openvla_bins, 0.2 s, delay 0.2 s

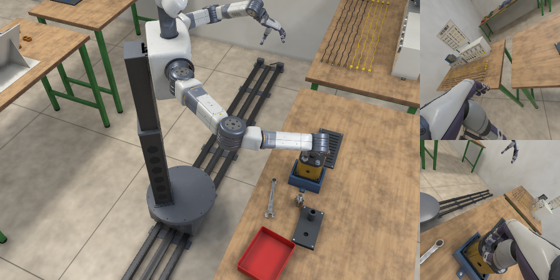R 397 69 1555, 3 69 73, 12 -72 68, 5, tips 15 32 124, 16 60 125, 7 45 62, -10 43 55, -22 42 51. L 330 -519 1953, 3 69 73, -99 14 -9, 96, tips 15 12 123, 21 -106 124, 4 -106 125, -13 -107 122, -28 -104 102. Base. Camera 1372, -3 -69 -73

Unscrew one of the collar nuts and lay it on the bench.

128 128 128 129 172 175 28 128 127 128 128 129 128 128 128 128 128 128 128 128 128 128 128 128 128 128 128 128 255 128 128 128 128 128 128 128 128 128 128 128 128 128 128 128 128 128 128
